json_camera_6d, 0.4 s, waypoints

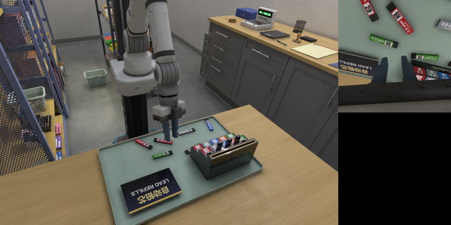R 7 84 734, 6 94 34, 74 -28 62, 26. Base. Camera 1460, 2 -79 -61
{"arm": {"position": [0.007, 0.084, 0.734], "rotation": [-0.674, -0.211, 0.708, 0.736, -0.275, 0.618], "gripper": 0.026}, "base": [0.000, 0.000, 0.000]}

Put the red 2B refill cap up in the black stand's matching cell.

{"arm": {"position": [-0.052, 0.088, 0.755], "rotation": [-0.782, -0.493, 0.381, 0.594, -0.406, 0.694], "gripper": 0.026}, "base": [0.000, 0.000, 0.000]}
